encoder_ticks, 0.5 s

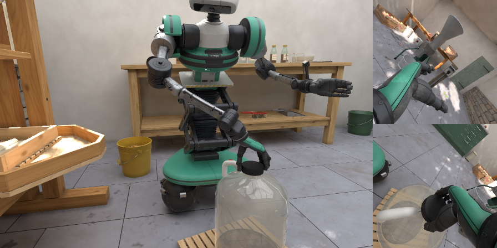R joints 77 17 -96 65 101 -38 -62, 511 49 433, 0 0 -100, -7 100 0, 83, tips 15 1 124, 21 102 125, 4 97 125, -13 94 122, -27 91 109. L joints -30 34 26 126 49 9 79, 487 371 732, 79 -61 -4, -61 -79 -5, 96, tips 15 12 123, 21 -106 124, 4 -106 125, -13 -107 122, -28 -104 102. Torso joints 71. Camera 1226 -313 792, -96 15 -24, 16 99 -2
2929,2239,961,2785,3193,1614,1337,83,15,1,124,21,102,125,4,97,125,-13,94,122,-27,91,109,1706,2438,2349,3478,2609,2154,2951,96,15,12,123,21,-106,124,4,-106,125,-13,-107,122,-28,-104,102,71

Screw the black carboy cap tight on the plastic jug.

2924,2234,964,2774,3195,1613,1329,60,17,30,123,21,88,128,4,91,125,-12,93,122,-27,95,107,1706,2438,2349,3477,2609,2154,2951,96,15,12,123,21,-106,124,4,-106,125,-13,-107,122,-28,-104,102,71
